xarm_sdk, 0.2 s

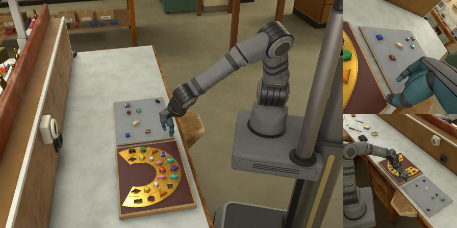R 412 165 54, -4 5 -100, 70 -71 -7, 19, tips 13 18 105, 12 61 106, 6 37 62. Base. Camera 155 1106 808, 20 -79 -57, -97 -23 -3
arm.set_servo_cartesian([411.8, 164.9, 54.3, -176.3, -0.3, 44.9])
arm.set_gripper_position(198)
arm.move_thumb(12.6, 17.6, 104.8)
arm.move_index(12.4, 61.4, 105.7)
arm.move_middle(5.7, 36.6, 62.5)
base.move(0.0, 0.0, 0.0)

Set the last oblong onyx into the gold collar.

arm.set_servo_cartesian([437.7, 105.3, 54.0, -177.0, 0.0, 46.9])
arm.set_gripper_position(200)
arm.move_thumb(12.7, 17.7, 104.8)
arm.move_index(12.3, 61.5, 105.6)
arm.move_middle(5.6, 36.6, 62.6)
base.move(0.1, -0.1, 0.0)
